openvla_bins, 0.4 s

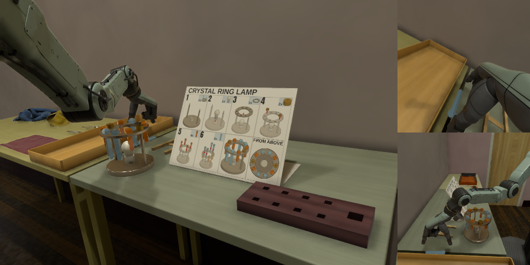R -245 -38 1257, -8 91 41, 59 -28 76, 81, tips 19 -13 147, 19 122 149, 7 53 90, -13 48 80. Base. Camera 397, -9 -95 -29

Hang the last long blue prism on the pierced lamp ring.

128 128 128 128 128 128 181 128 128 128 128 128 128 128 128 128 128 128 128 143 128 128
